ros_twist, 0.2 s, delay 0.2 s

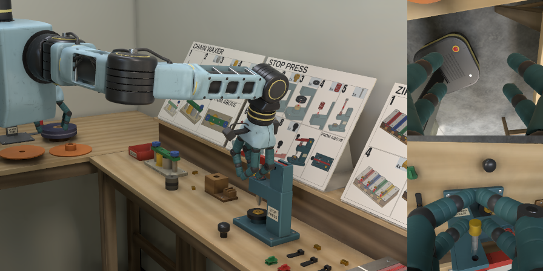R 328 -552 987, 7 25 -97, 22 94 26, 0, tips 18 -6 130, 19 7 130, -19 14 131, -19 -13 131. L 347 264 940, 1 0 -100, 91 -42 0, 62, tips 19 39 131, 19 -39 131, -19 -39 131, -19 40 131. Base. Camera -691 -1350 1432, 71 65 -27, 68 -73 1

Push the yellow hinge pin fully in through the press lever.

right_twist: {linear: {x: 0.020, y: -0.006, z: -0.004}, angular: {x: 0.00, y: -0.06, z: 0.00}}
right_gripper: {position: 0.000}
right_thumb: {thumb_x: 0.000, thumb_y: 0.000, thumb_z: 0.000}
right_index: {index_x: 0.000, index_y: 0.000, index_z: 0.000}
right_middle: {middle_x: 0.000, middle_y: 0.000, middle_z: 0.000}
right_ring: {ring_x: 0.000, ring_y: 0.000, ring_z: 0.000}
left_twist: {linear: {x: 0.000, y: 0.000, z: 0.000}, angular: {x: 0.00, y: 0.00, z: 0.00}}
left_gripper: {position: 0.063}
left_thumb: {thumb_x: 0.000, thumb_y: 0.000, thumb_z: 0.000}
left_index: {index_x: 0.000, index_y: 0.000, index_z: 0.000}
left_middle: {middle_x: 0.000, middle_y: 0.000, middle_z: 0.000}
left_ring: {ring_x: 0.000, ring_y: 0.000, ring_z: 0.000}
cmd_vel: {linear: {x: 0.000, y: 0.000}, angular: {z: 0.00}}
